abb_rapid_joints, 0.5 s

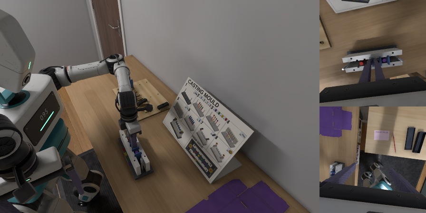R joints 144 62 -101 110 -52 115 -71, 319 -300 314, 0 0 -100, -82 -57 0, 128. L joints 96 23 -89 96 -84 93 -77, 447 62 96, 0 0 -100, 50 -87 0, 13. Torso joints 331. Base. Camera 599 -490 822, -4 74 -67, 100 6 0
T_ROB_R: MoveAbsJ [144.0,61.9,-101.5,109.6,-52.3,115.0,-71.3], vmax, fine, tool0;
T_ROB_R: g_MoveTo 128.0;
T_ROB_L: MoveAbsJ [96.2,23.0,-88.8,95.9,-83.9,92.8,-76.8], vmax, fine, tool0;
T_ROB_L: g_MoveTo 12.7;
Set_torso [330.6];
Set_base [0.0,0.0,0.0];

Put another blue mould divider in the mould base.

T_ROB_R: MoveAbsJ [144.0,61.9,-101.5,109.6,-52.3,115.0,-71.2], vmax, fine, tool0;
T_ROB_L: MoveAbsJ [98.0,24.2,-87.3,96.4,-81.9,94.8,-77.3], vmax, fine, tool0;
Set_base [0.1,0.0,0.0];
